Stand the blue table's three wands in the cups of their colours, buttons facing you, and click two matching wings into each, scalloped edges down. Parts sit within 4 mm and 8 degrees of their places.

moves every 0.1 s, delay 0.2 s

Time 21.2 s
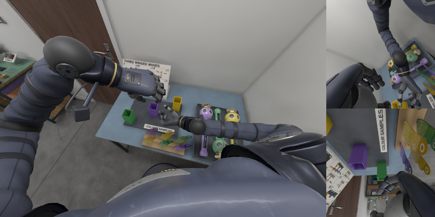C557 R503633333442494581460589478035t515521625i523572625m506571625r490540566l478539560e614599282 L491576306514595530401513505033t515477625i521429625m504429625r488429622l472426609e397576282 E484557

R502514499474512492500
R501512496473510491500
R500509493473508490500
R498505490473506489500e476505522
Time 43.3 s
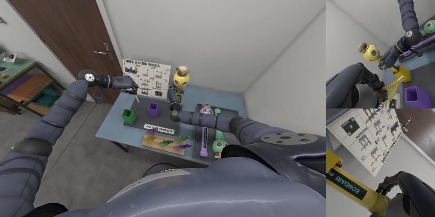C557 R530641380561500579421499561043t514515624i523571626m507575626r490543556l478542551e588611296 L461619352523593527406529481000t516458624i521448626m504450623r488453622l472450609e395595267 E484557

R495500484500493500500r500499506l501498506
R492500478500490500500t500498500
R492499475500488500500r500499505l500500503
R492499476500488500500t500501500r500500502l500500502e517492496
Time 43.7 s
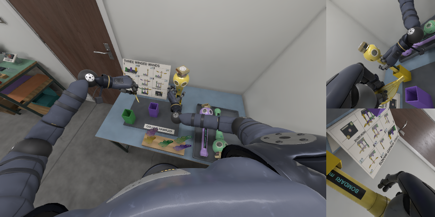C557 R529641376556500583417499556070t515504624i524589626m507589626r490541561l478540555e591611295 L461619352523593527406529481000t516458624i521448626m504450623r488453622l472450609e395595267 E484557

R494500482500491500500e512493498
R496500489500495500500r500500501
R498501494500497500500
R499500498500499500500
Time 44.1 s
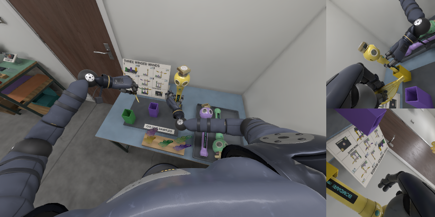C557 R525641367542500591409499542070t515504624i523590626m507589626r490541565l478539559e597608293 L461619352523593527406529481000t516458624i521448626m504450623r488453622l472450609e395595268 E484557

Rl501500500
hold
hold
hold
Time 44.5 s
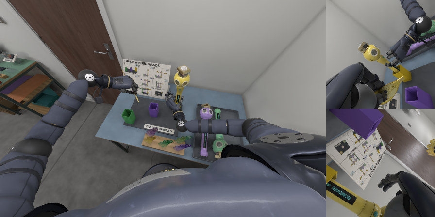C557 R524641365540500592408499540070t515504624i523590626m507589626r490540566l478539559e598608292 L461619352523593527406529481000t516458624i521448626m504450623r488453622l472450609e395595267 E484557

hold
hold
hold
hold
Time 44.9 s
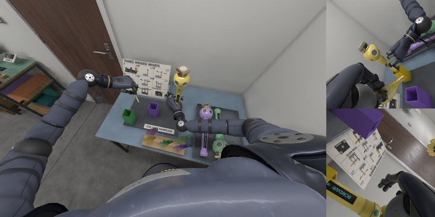C557 R524641365540500592408499540070t515504624i524590626m507589626r490540566l479539559e598608292 L461619352523593527406529481000t516458624i521448626m504450623r488453622l472450609e395595267 E484557

R499498500498502499500t500506500i500495500m499493500 L501499502498500498500
R497497499495504497500t500512500i500489500m499488500 L503498506495500496500
R491494495490505493500t500511500i500489500m500488500 L507495512489501492500
R486491490485506489500t500511500i500489500 L510494520484500490500
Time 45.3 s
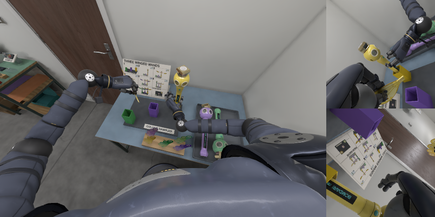C557 R524641365541501591409500541067t515506624i523588626m507587626r490540566l479539559e598608293 L461619353524594526407530480000t516458624i521448626m504450623r488453622l472450609e395595268 E484557

R481488484480505487500t500508500i500495500m500494500 L516492530480498490500
R476486479477502487500t500502500i500495500e478502516 L522491537478495492500
R475485475475497487500i500498500m500499500e477498519 L528491541478490497500
R477486474474494488500t500506499i500494499m500496499r500500499e477497519 L530492542480485503500
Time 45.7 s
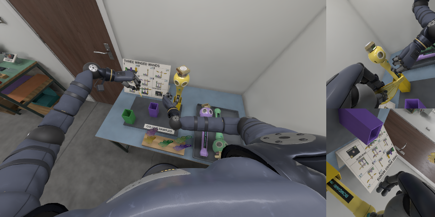C557 R520638362548511587413518546042t515518625i524575626m506576626r490540566l479539559e593610295 L465617359535593509410536474000t516458624i521448626m504450623r488453622l472450609e406592280 E484557

R480486473474492490500t500502500i500499500m500499500r501500500 L530492540484481508500
R482487473473490491500 L529493536489478513500
R485488473473487493500m500501500 L526495531494477516500e527466516
R488489474474486495500r499500500 L523496527498477518500e521468511
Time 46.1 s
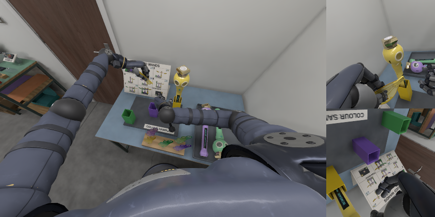C557 R509633351548534581417549528033t515522624i524570625m506571625r490540566l479539559e583609303 L477613375539591485418526449000t516458624i521448626m504450623r488453622l472450609e427576296 E484557

R491491474475485496500 L521499521502478519500e515474507
R492493473475484497500 L522502514506480519500e509481503
R493496472475483499500 L519506505511484517500e497491501
R493498472476482500500 L516509498515489515500
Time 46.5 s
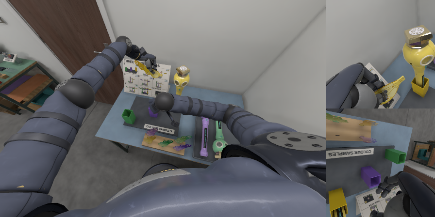C557 R502629337534563570422561484035t515522625i523572626m506572625r490540566l479539559e577606309 L489611389518598488439502421000t516458624i521448626m504450623r488453622l472450609e438563302 E484557

R493502472477482501500 L513512492515495512500
R492505472477481502500 L512512488513499509500e489502498
R491508472477480503500 L514510489509500504500e494508498
R490511472478480504500 L515507492504501501500e501508499
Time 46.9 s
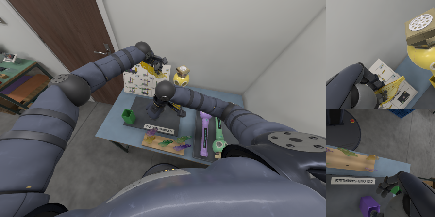C557 R498629324518584551433548444035t515522625i523572626m506572625r490540566l479539559e576605310 L495615389496600508453505412000t516458624i521448626m504450623r488453622l472450609e436560302 E484557

R487515473478480504500 L512503496e506506500
R484518473479480503500 L508501498e505503500
R483520476481482503500 L503501499
R484521480484485503500
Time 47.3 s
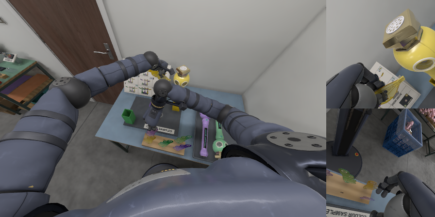C557 R493634310501597523454521414035t515522625i524572626m506572625r490540566l479539559e572608308 L501618386492598517451511413000t516458624i521448626m504450623r488453622l472450609e435563302 E484557

R487516486489490502500
R492511492493494501500
R497505496
R500502499
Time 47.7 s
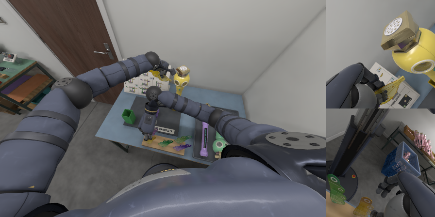C557 R486642301494600499475498403035t515522625i523572626m506572625r490540566l479539559e565612306 L502618386492598516452511413000t516458624i521448626m504450623r488453622l472450609e437563302 E484557

hold
hold
R500504500t500505500i500495500m500496500
R499510500t500506500i500494500m500495500
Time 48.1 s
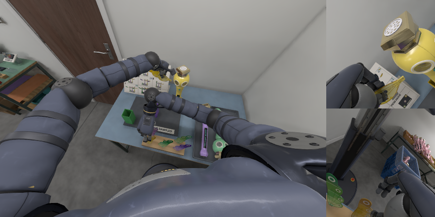C557 R485643300494600496477495403035t515522625i523572626m506572625r490540566l479539559e563612306 L502618386492598516451511413000t516458624i521448626m504450623r488453622l472450609e436563302 E484557

R499518501i500494500m500495500
R499524501t500505500i500493500m500495500
R499528500t500505500i500494500m500495500
R499527500t500505500i500493500m500495500
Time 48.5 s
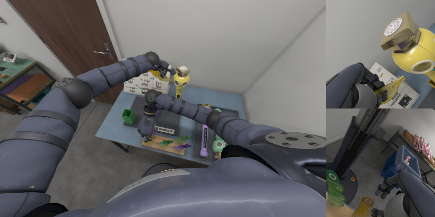C557 R485646300494600496477495403026t515526625i524567626m506568625r490540566l479539559e563613305 L502618386492598516451511413000t516458624i521448626m504450623r488453622l472450609e436563302 E484557

R499520500t500505500i500493500m500495500
R499513500t500505500i500493500m500495500
Rt500505500i500493499m500495500
R500502500t500505500i500495499m500495500
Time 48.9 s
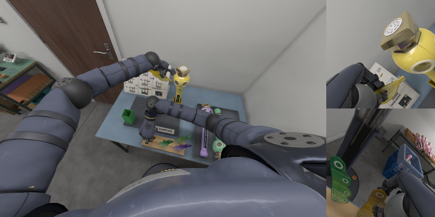C557 R484659300494600496477495403011t515533625i524558626m506561625r490540566l479539559e563615302 L502618386492598516452511413000t516458624i521448626m504450623r488453622l472450609e436563302 E484557

Rt500505500m500495500
Rt500502500m500495500
Rt501513495i498493497m500495497r500500499l500500499
Rt503526488i496486494m499490493r500500497l500500497
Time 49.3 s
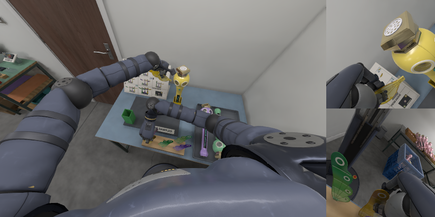C557 R484660300494600496477495403001t515538625i524552626m506555626r490540566l479539559e563616302 L502618386492598516451511413000t516458624i521448626m504450623r488453622l472450609e436563302 E484557

Rt505535480i495482491m498485490 Lt502471486i497526486r500506496
Rt505533481i495482491r500500497l501500497
Rt505533482i495480490r500500497 Lr500504497
Ri495480490l501501498 Lt502470485r501501499
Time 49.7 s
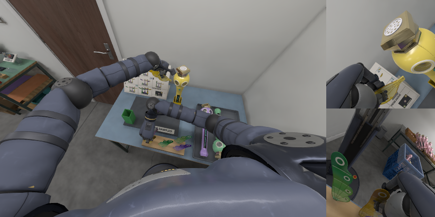C557 R484660300494600496477495403000t515541624i524551625m506552624r490540564l479539557e563616302 L502618386492598516452511413000t516458624i521448626m504450623r488453622l472450609e436563302 E484557

Rr500500497l500501498
hold
R500499500r500501497l500500498 Lr501505497
R500497499
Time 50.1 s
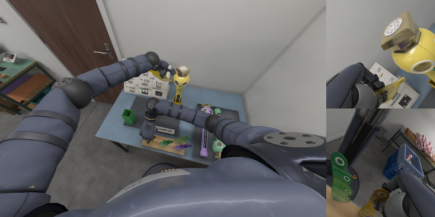C557 R484660300494600496477495403000t515541624i523551625m508552624r490540560l479540554e563616302 L502618386492598516451511413000t516459624i521448625m504450623r487452621l472450609e436563302 E484557

R500494499r500501498l500501498
R501489500
R501484500
R501478498499503500500r500501499
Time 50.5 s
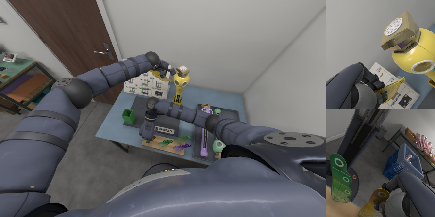C557 R484659300494600496477495403000t515541624i523551625m508552624r490541558l478541552e563616302 L502618386492598516451511413000t516459624i521448625m504450623r487453621l472450609e436563302 E484557

R500474496497508500500
R501474493493514499500
R502475492490519499500r500502499
R504478491488523499500
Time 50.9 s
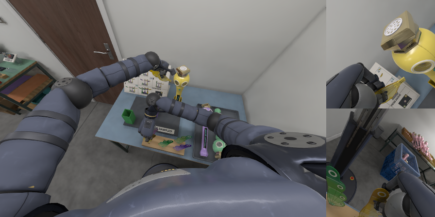C557 R485650299493600495471493404000t515541624i523550625m508552624r490542556l478541551e564614303 L502618386492598516451511413000t516459624i521448625m504450623r487453621l472450609e436563302 E484557

R507480492486525499500
R510481494485526499500
R513482496484526499500e529506476
R516483499484526500500e531505474
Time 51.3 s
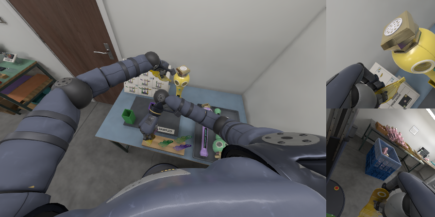C557 R486640295491598480442478421000t515541624i523550625m508552624r490543556l478541551e572617298 L502618386492598516451511413000t516459624i521448625m504450623r487453621l472450609e436563302 E484557

R519484503484525500500
R521484507483525499500
R523484510483525499500
R525485514484525500500
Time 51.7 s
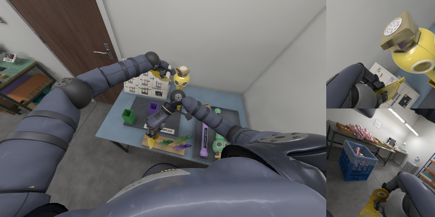C557 R493632294480591463417464457000t515541624i523550625m508552624r490543556l478541551e586618288 L502618386492598516451511413000t516459624i521448625m504450623r487453621l472450609e436563302 E484557

R527485518485525500500
R529485522484525500500
R530486526484526500500 Lt501470485r501504498
R532487530485526500500
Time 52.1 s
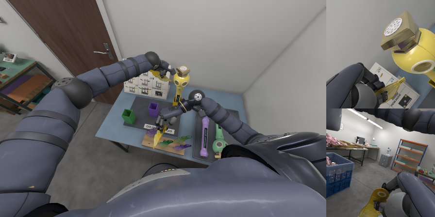C557 R503625300464580453409459501000t515541624i523550625m508552624r490543556l478541551e601614277 L502618386492598516451511413000t516459624i521448625m504450623r487453621l472450609e436563302 E484557

R534488533485526500500
R537489536485526501500
R539490538486526502500
R542492539487526503500
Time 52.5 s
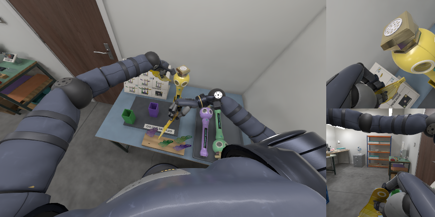C557 R516618313444569453418464545000t515541624i523550625m508552624r490543556l478541551e613607267 L502618386492598516451511413000t515459624i521448625m504450623r487453621l472450609e436563302 E484557

R545494540487526503500
R548495539488526504500
R550496538489526505500
R553498536490526506500t506533482
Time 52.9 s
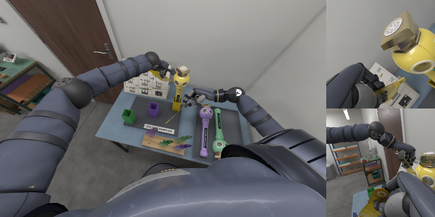C557 R532614328427559464441473576000t515541624i523550625m508552624r490543556l478541551e620602258 L502618386492598516451511413000t515459624i521448625m504450623r487453621l472450609e436563302 E484557

R555499534491526507500
R556499531492525508500
R556497529493524509500
R554496528495523510500
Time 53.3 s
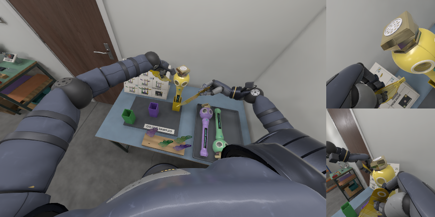C557 R557611347412546491482485597000t516541624i523550625m508552624r490543556l478541551e621600251 L502618386492598516451511413000t515459624i521448625m504450623r487453621l472450609e436563302 E484557

R549495526496521511500e498502497
R537495522497517510500
R523496518498513508500
R507499513499509505500
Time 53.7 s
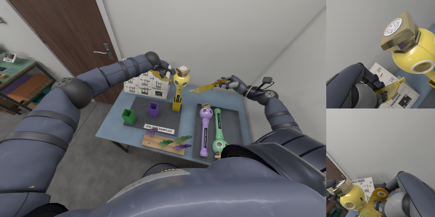C557 R580609361407532519517493598000t516541624i523550625m508552624r490543556l478541551e620602248 L502618386492598516451511413000t515459624i521448625m504450623r487453621l472450609e436563302 E484557

R494501508500505503500
R490501504
R492501502
R496501501
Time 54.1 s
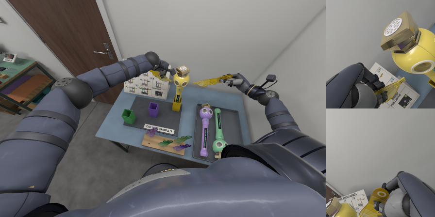C557 R585608367408525531531497595000t516541624i523550625m508552624r490543556l478541551e619603249 L502618386492598516452511413000t515459624i521448625m504450623r487453621l472450609e436563302 E484557

hold
hold
hold
R495501501496500503500 L501499500499497499500
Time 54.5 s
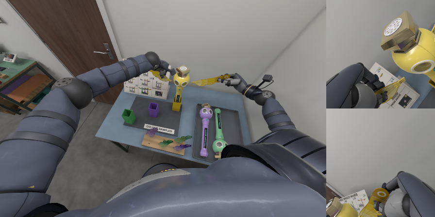C557 R583608368408524531532497595000t516541624i523550625m508552624r490543556l478541551e619603250 L502618386492598516451511413000t515459624i521448625m504450623r487453621l472450609e436563302 E484557

R490502502494500505500 L503499500497494497500i497526485
R492501501495500504500 L504500501496493496500
R495500501 L504500501496493496500
L503499500
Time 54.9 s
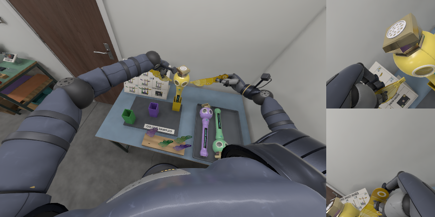C557 R581609368407522530532504595000t516541624i523550625m508552624r490543556l478541551e620602251 L503618386494599513457509410000t515459624i521448625m504450623r487453621l472450609e438563302 E484557

L503499499499499499500
hold
hold
L500500500
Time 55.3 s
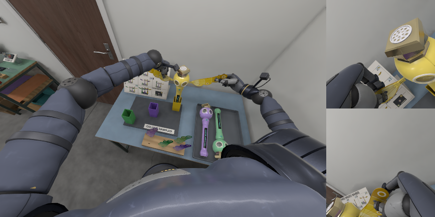C557 R580609369407521530532505595000t516541624i523550625m508552624r490543556l478541551e620601251 L505618386497599510462508408000t515459624i521449625m504450623r486453621l472450609e440563302 E484557

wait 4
R498501500501499500500 L501500499500499500500
R496501501 L502500499
R496501501 L503500499
R496500500 L503500499
R496500500 L503500499
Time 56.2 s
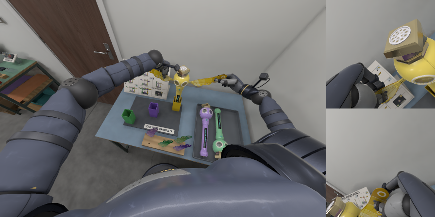C557 R579609369407521529531505595000t516541624i523550625m508552624r490543556l478541551e620602252 L505618386497599510462508408000t515459624i521449625m504450623r487453621l472450609e441563302 E484557

R497500500 L503499499
R498498500 L502498499
R498497500t507533482m497485492 L502497499
R498497500
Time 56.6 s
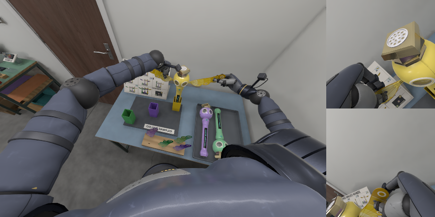C557 R578609369407521529531505595000t516541624i523550625m508552624r490543556l478541551e620602252 L507618385497599510462508408000t515459624i521449625m504450623r486453621l472450609e441563302 E484557

R499499500500500501500 L501498500499500499500
R501507500501500505500m499488493 L500501500498500495500
R503516500502500510500 L499505500498500490500
R502524499503500515500m500490495 L498509500497500485500
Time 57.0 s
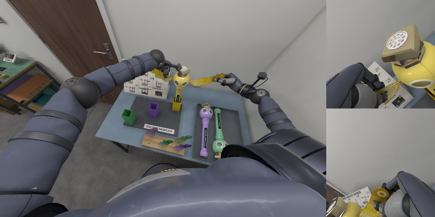C557 R577608369407521529531505595000t515541624i523551625m505552624r490543556l478541551e620601252 L507617385497600509463507408000t515459624i521448625m504450623r487453621l472450609e442563302 E484557

R500527499504500517500 L498510500496500483500
R498518499503500511500m502491496 L499506500498500488500
R499506500501500504500 L499502500
Rt507533482m501489494 L500500499
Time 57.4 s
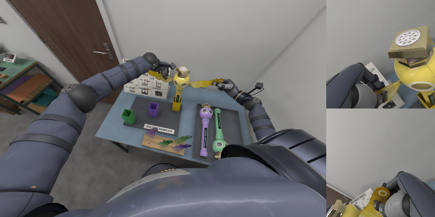C557 R579617369405501530530507595000t515541624i523551625m503552625r490543556l478541551e606615252 L507621385516599504464510407000t515459624i521449625m504450623r486452621l472450609e437569301 E484557

Rm499487492
hold
R499500500
R498500500m497485491
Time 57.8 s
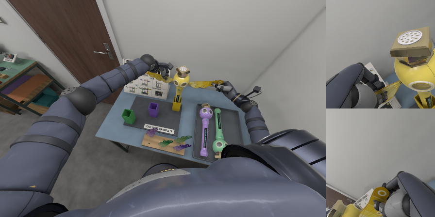C557 R579618369405497530529507595000t516541624i523551625m507552625r490543556l478541551e604617253 L507621385520598504465511407000t515459624i521449625m504450623r486452621l472450609e436570300 E484557

L499500500
L499500499
Rm499488493
hold
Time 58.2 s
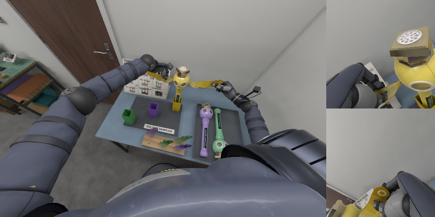C557 R579618369405497530530507595000t516541624i523551625m506552625r490543556l478541551e604617253 L507621385520598504465511407000t515459624i521449625m504450623r486452621l472450609e436570300 E484557

Rm501490495
R498500496501503500500i494480489m503492496 L500500501499501500500
R496499489502509499500e494504478 L501500502499504500500
R496498490502509499500t506532483i494480490m500487493e495503479 L502500501
